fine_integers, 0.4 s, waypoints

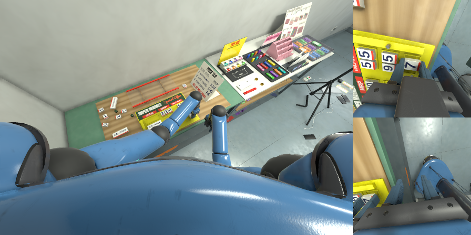R 410 -215 889, 0 0 -100, -86 -51 0, 47. L 516 -98 872, 0 0 -100, -86 -50 0, 39. Base. Camera 93 2 1667, 44 1 -90, 3 -100 0
41020,-21523,88859,-27293,15531,-36,4681,51575,-9800,87221,-27230,15628,33,3882,0,0,0

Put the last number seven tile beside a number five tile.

41021,-21523,88853,-27296,15526,-45,4681,51618,-9832,85953,-27226,15784,-36,2981,-6,8,-4
